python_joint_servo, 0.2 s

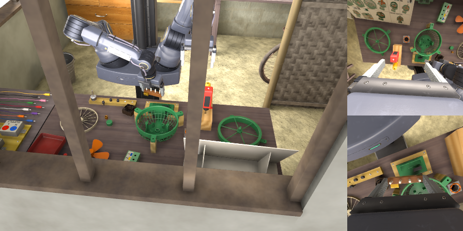R joints -14 63 45 98 -44 64 -83, 304 114 155, -25 7 -97, 26 97 0, 95. L joints 3 6 1 87 -20 87 -1, 407 324 401, 0 0 -100, 0 -100 0, 110. Torso joints 575. Base. Camera 1465 325 1085, -73 -7 -68, -10 99 1
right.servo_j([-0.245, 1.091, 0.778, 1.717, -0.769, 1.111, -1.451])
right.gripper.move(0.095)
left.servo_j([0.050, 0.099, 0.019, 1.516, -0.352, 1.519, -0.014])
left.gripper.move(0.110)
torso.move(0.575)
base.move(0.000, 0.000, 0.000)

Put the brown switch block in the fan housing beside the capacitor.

right.servo_j([-0.315, 1.148, 0.798, 1.675, -0.784, 1.151, -1.530])
right.gripper.move(0.087)
